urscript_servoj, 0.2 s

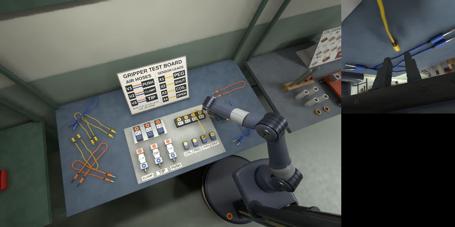R joints -24 51 68 -26 91 -38, 502 91 61, -24 -59 -77, 93 -36 -1, 25. Torso joints 438. Base. Camera 241 605 1086, 35 -16 -92, -34 -94 3
servoj([-0.4232, 0.8909, 1.1941, -0.4593, 1.5926, -0.6609])
rq_move(198)
set_torso([0.438])
set_base([0.000, 0.000, 0.0000])

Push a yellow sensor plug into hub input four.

servoj([-0.4203, 0.9072, 1.2052, -0.4750, 1.5903, -0.6530])
